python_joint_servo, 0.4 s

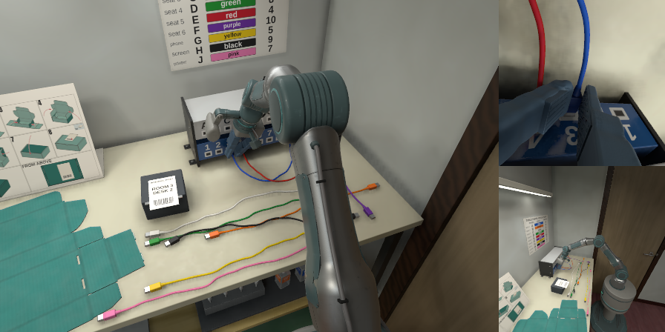R joints 1 39 83 27 46 -22, 718 67 55, 25 32 -91, -11 95 30, 12. Torso joints 35. Base. Camera -94 175 724, 73 -15 -67, -22 -97 -2
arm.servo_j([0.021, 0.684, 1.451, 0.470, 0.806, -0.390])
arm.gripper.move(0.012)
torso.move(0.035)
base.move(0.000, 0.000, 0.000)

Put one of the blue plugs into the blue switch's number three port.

arm.servo_j([0.018, 0.719, 1.397, 0.467, 0.808, -0.377])
arm.gripper.move(0.006)
